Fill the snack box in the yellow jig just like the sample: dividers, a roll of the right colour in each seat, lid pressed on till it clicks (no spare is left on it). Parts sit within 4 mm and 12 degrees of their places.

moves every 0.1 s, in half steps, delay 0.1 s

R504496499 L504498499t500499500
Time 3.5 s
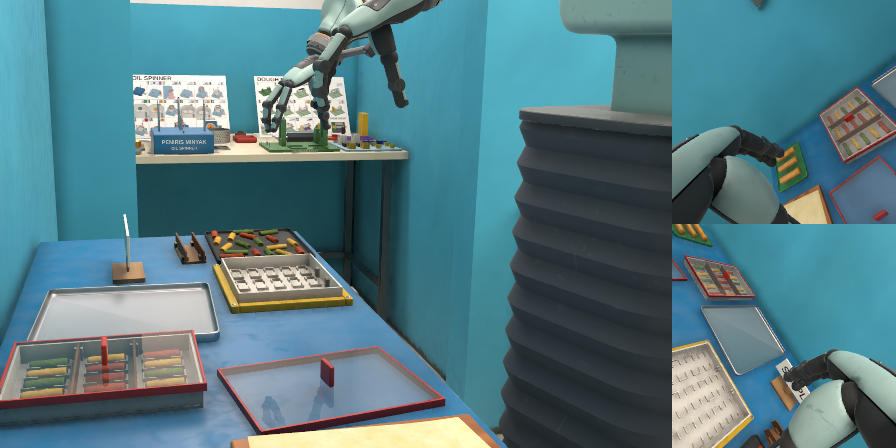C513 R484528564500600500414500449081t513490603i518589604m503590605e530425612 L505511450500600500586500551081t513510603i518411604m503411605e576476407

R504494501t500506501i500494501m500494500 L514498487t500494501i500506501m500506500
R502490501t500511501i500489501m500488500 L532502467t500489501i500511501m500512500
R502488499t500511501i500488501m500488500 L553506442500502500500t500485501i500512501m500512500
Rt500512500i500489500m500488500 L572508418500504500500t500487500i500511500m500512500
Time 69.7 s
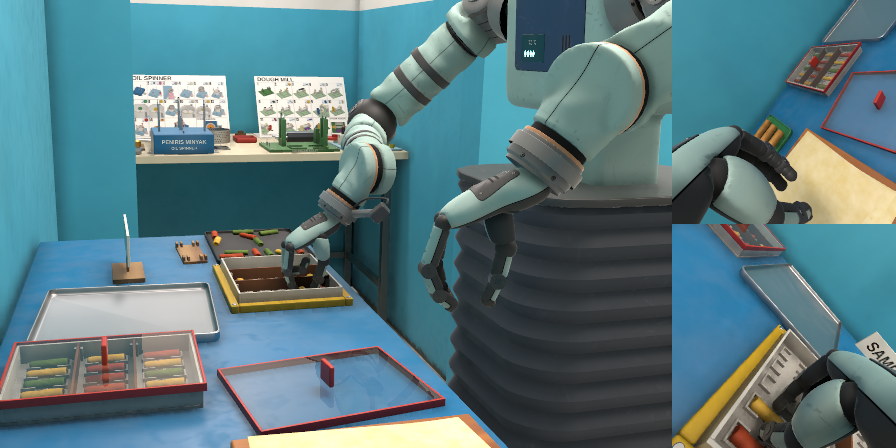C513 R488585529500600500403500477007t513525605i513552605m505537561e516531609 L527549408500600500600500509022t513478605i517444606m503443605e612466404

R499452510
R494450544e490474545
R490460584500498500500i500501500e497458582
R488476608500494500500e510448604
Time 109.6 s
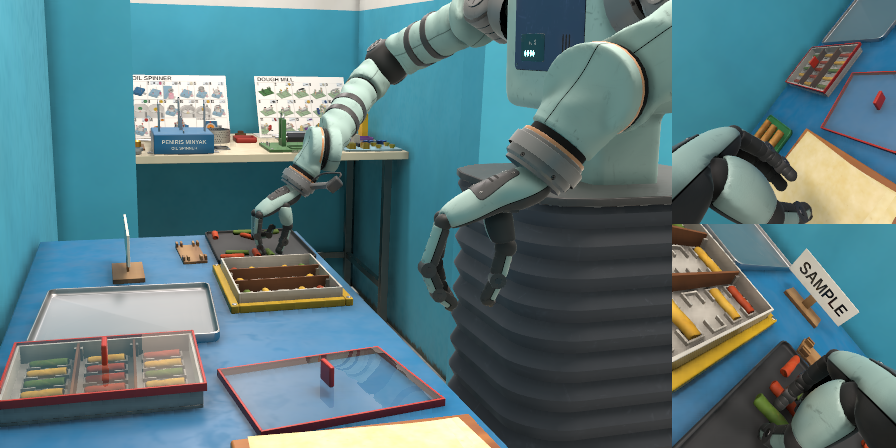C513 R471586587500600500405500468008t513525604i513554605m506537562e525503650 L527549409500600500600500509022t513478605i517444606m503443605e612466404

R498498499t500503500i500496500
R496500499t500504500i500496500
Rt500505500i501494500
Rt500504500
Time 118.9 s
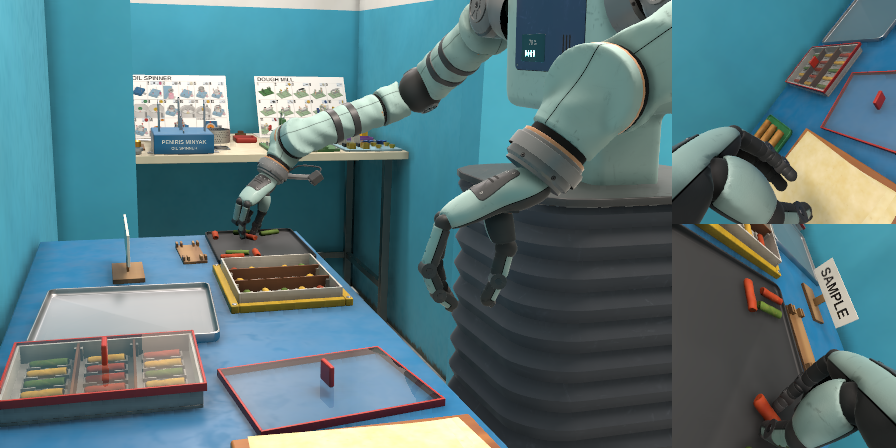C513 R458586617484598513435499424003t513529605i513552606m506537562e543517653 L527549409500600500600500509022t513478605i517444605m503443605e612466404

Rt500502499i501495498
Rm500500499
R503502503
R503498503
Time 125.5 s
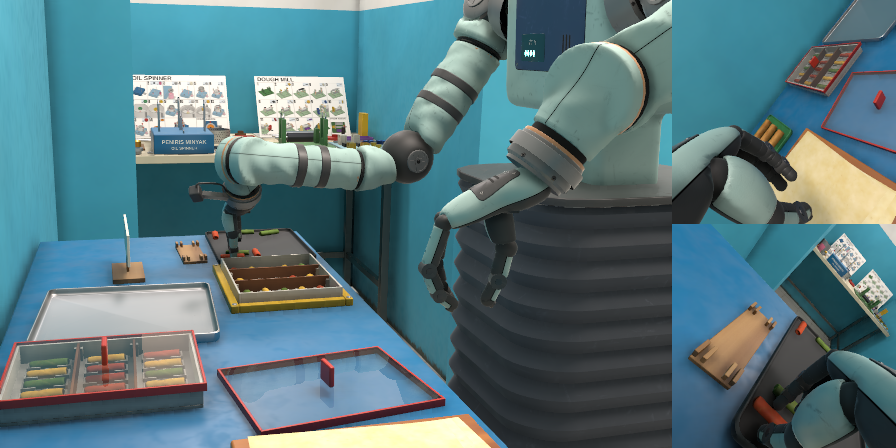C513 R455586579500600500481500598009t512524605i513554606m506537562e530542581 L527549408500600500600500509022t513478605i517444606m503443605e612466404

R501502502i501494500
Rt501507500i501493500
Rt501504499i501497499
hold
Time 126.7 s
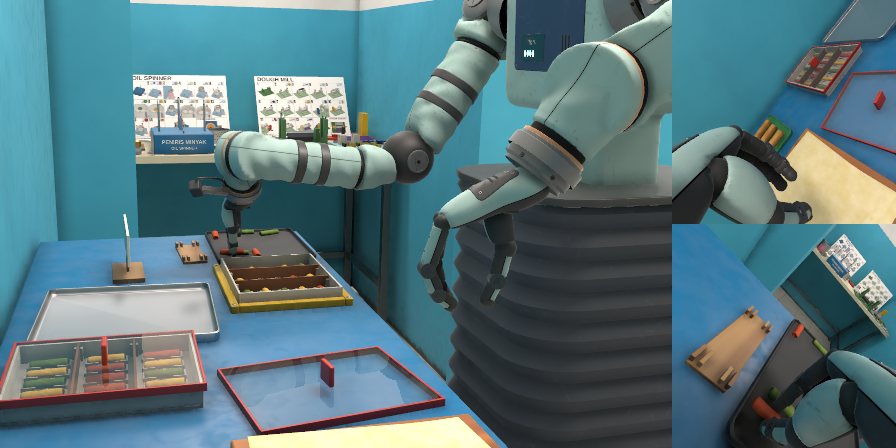C513 R455582579500600500481500598002t513529605i513549605m506537561e530543580 L527549409500600500600500509022t513478605i517444605m503443605e612466404

R520460456500440500500e529522532
R526474443500426500500e530520543
R528488435498422499500e522514558
R528496433498420499500e507506568
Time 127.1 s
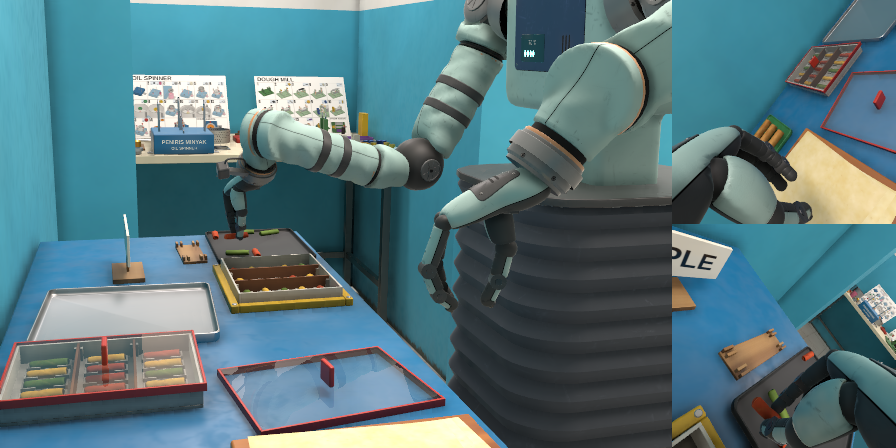C513 R458574570499600501444499583002t513529605i513550605m506537561e536546586 L527549408500600500600500509022t513478605i517444606m503443605e612466404

R528500433499418498500e498500570
R530500434499418498500e489492563
R530500434498420499500e482484559
R528504435498420499500e475478555
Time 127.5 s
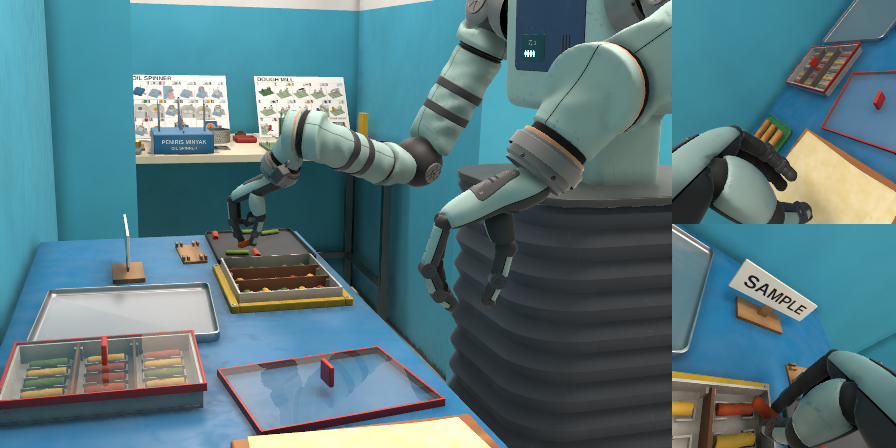C513 R464574555500600501407499536002t513529605i513550605m506537561e536547600 L527549409500600500600500509022t513478605i517444605m503443605e612466404

R527512439497424497500e471474546
R521528454497444497500e477480531
R514540473498466499500
R507538489498484499500
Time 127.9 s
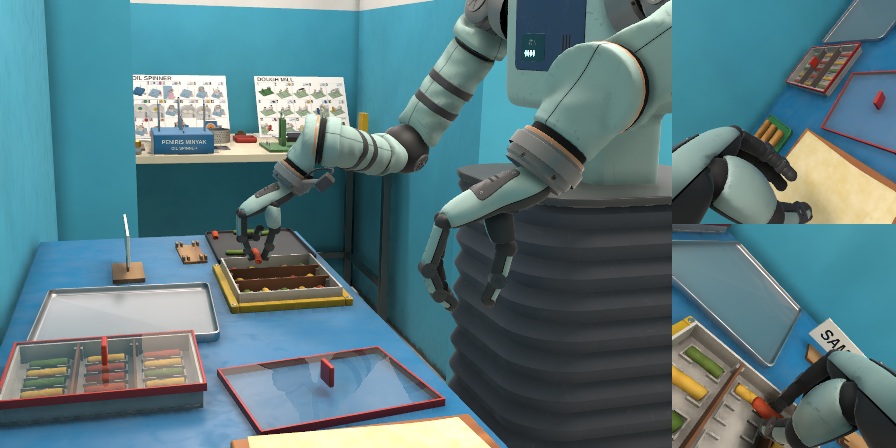C513 R470578542500600501401500484002t513529605i513550605m506537561e531542609 L527549408500600500600500509022t513478605i517444605m503443605e612466404

R502526499
R501514502498498499500
hold
hold
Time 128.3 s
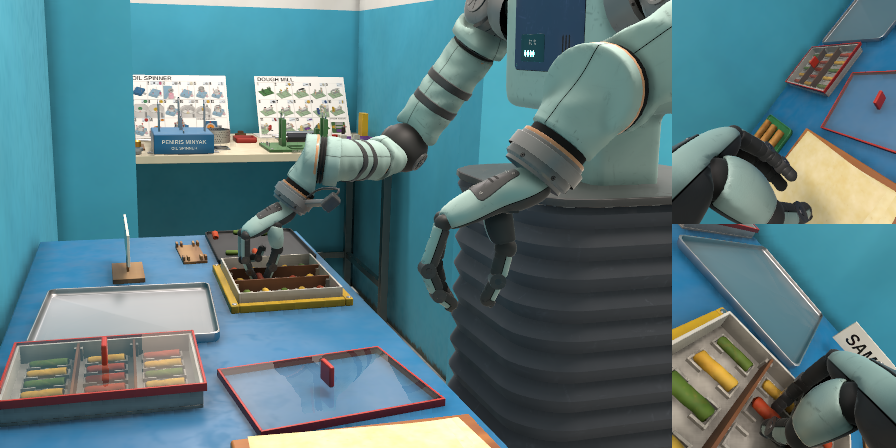C513 R471584540500600500403500477002t513529605i513550605m506537561e531542610 L527549408500600500600500509022t513478605i517444605m503443605e612466404

hold
hold
R501502502500498500500
R501506504t500501500i500499500
R499504504500498500500t500499500i500501500
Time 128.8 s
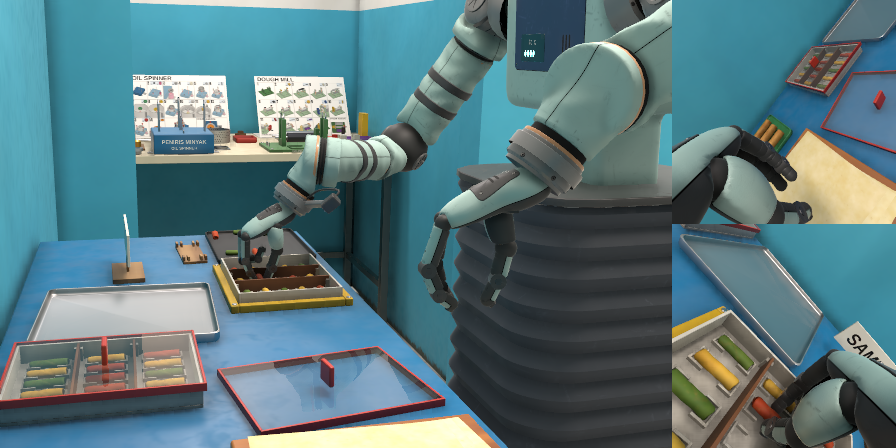C513 R471585540500600500403500476002t513529605i513550605m506537561e531542611 L527549408500600500600500509022t513478605i517444605m503443605e612466404

R499500502t500498500i500502500
Rt500498500i500502500
R502496501t500497500i500503500
R501490502t500496500
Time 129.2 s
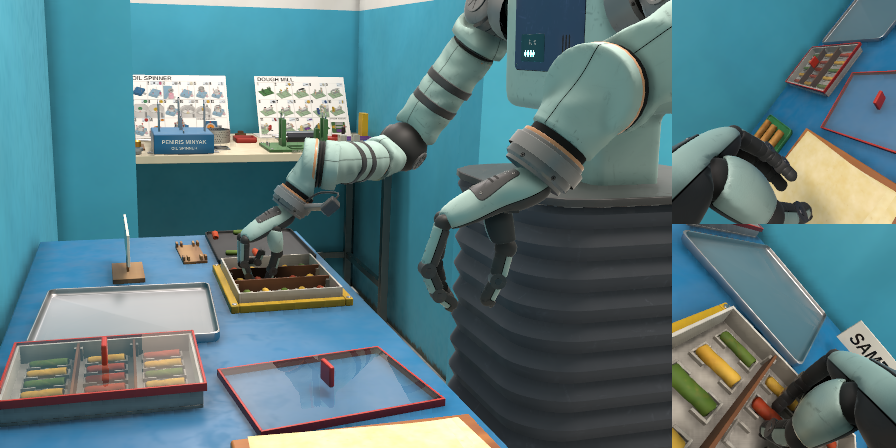C513 R470586540500600500403500475004t513527605i513551605m506537561e531542611 L527549408500600500600500509022t513478605i517444606m503443605e612466404

R501482502m500500501
R501464504i499501500
R500446516t500500499
R494450561
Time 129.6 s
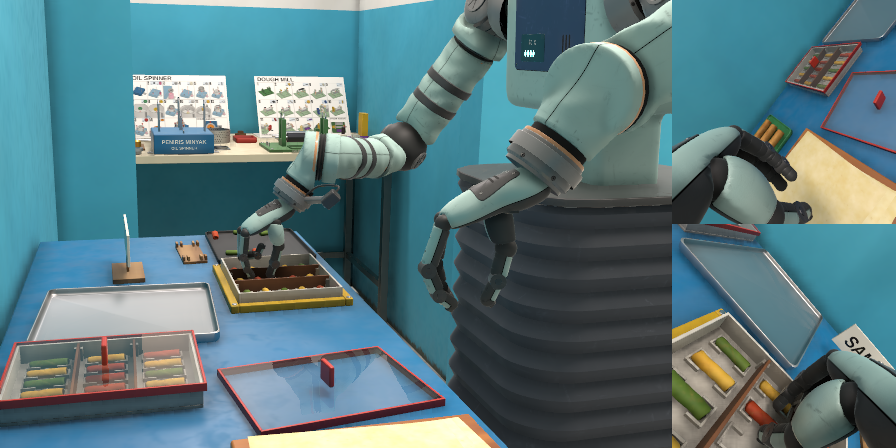C513 R470582540500600500403500475009t512524605i513553605m506537562e531541611 L527549408500600500600500509022t513478605i517444605m503443605e612466404

R491466605e509470589
R489482627
R487496635
R487506633
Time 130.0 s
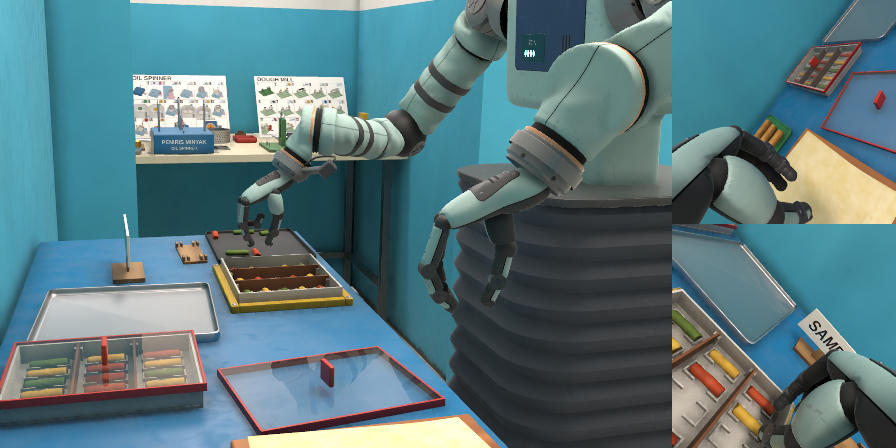C513 R468574560500600500403500475008t512524604i513554605m506537562e533536628 L527549408500600500600500509022t513478605i517444606m503443605e612466404

R488514623
R492532583500500500500
R497544541
R500530516
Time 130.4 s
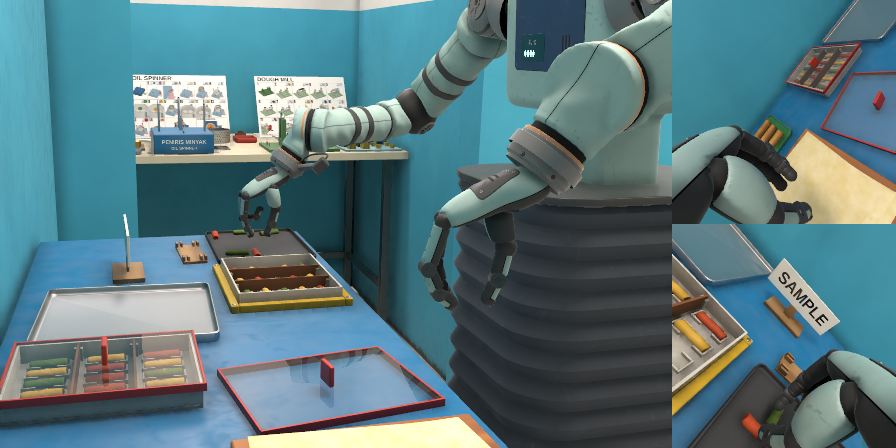C513 R466578584500600500403500475008t512524604i513554605m506537562e540527643 L527549409500600500600500509022t513478605i517444606m503443605e612466404

hold
hold
hold
R502508501
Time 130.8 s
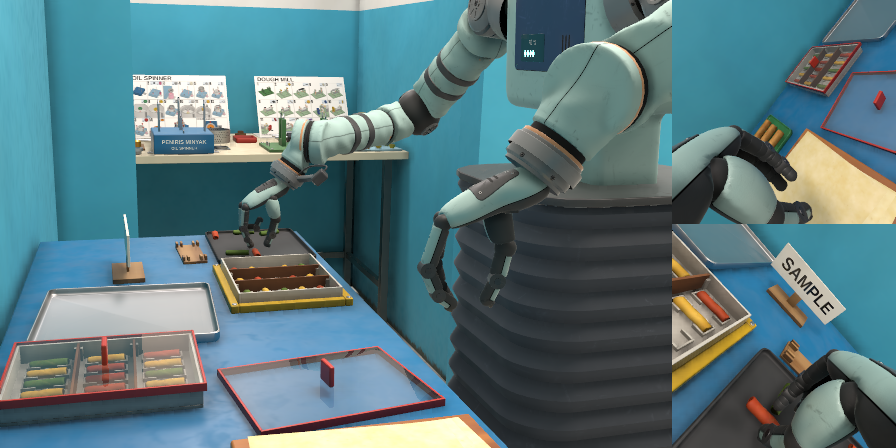C513 R466582586500600500403500475008t512524604i513554605m506537562e541528643 L527549409500600500600500509022t513478605i517444606m503443605e612466404

R502516499
R502514501
R502508501
R502504501
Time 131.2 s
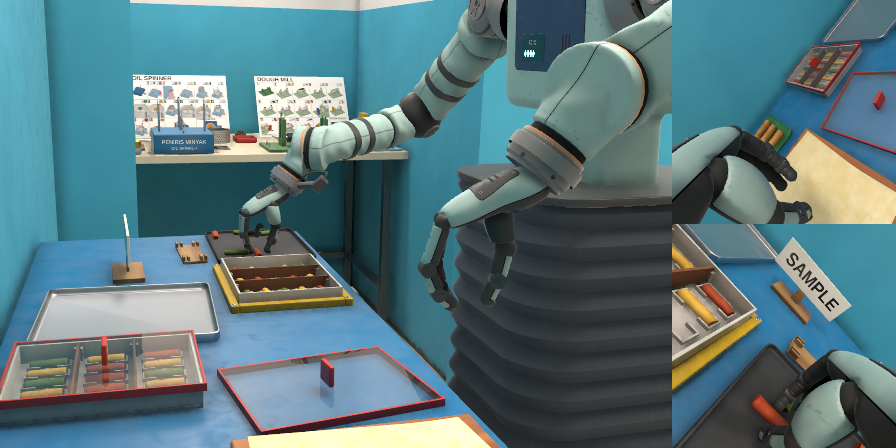C513 R466586586500600500403500475008t512524604i513554605m506537562e542529642 L527549409500600500600500509022t513478605i517444605m503443605e612466404

hold
Ri500501500
hold
Rt500502500i500497500
R499500502t500504500i500495500
R498500501
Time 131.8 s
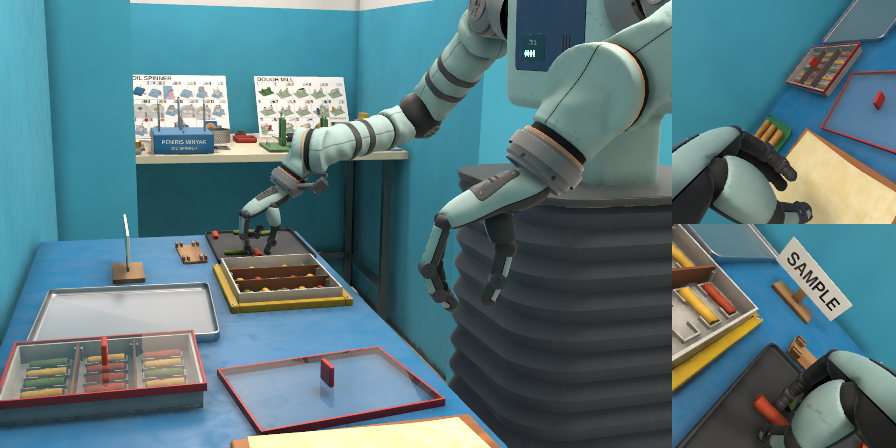C513 R466586586500600500403500475008t512525604i513553605m506537562e542530642 L527549409500600500600500509022t513478605i517444606m503443605e612466404

R498500499t500504500i501494500
Rt500503500i501494500
Rt501500500i500498499
hold
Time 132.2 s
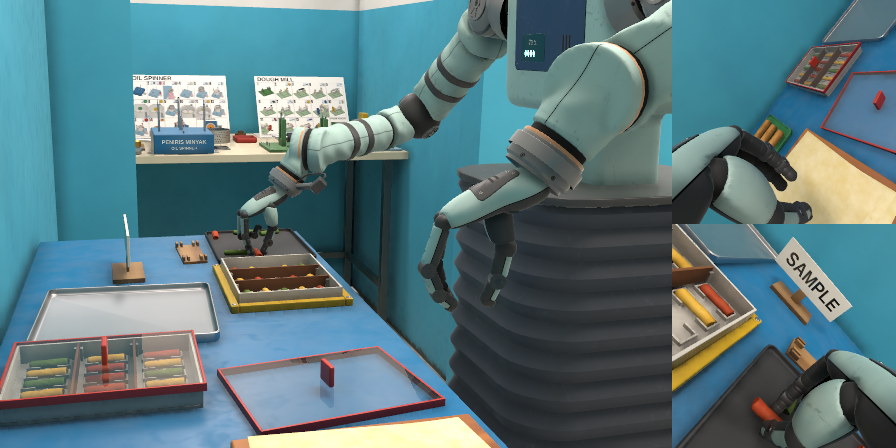C513 R465586586500600500403500475003t513528604i513549606m506537562e541530642 L527549409500600500600500509022t513478605i517444606m503443605e612466404

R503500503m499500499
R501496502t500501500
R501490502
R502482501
